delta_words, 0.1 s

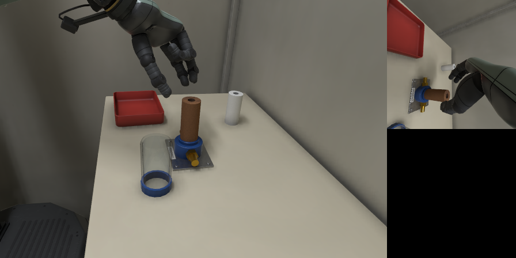R -22 182 517, 49 83 -26, 47 0 88, 70, tips 19 11 149, 31 100 150, 8 101 150, -13 48 79. Camera 346, 3 49 87, 100 -7 0

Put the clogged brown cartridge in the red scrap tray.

R right 1 down 2 near 1 close 1t500502500i500499500m500498500r500501499
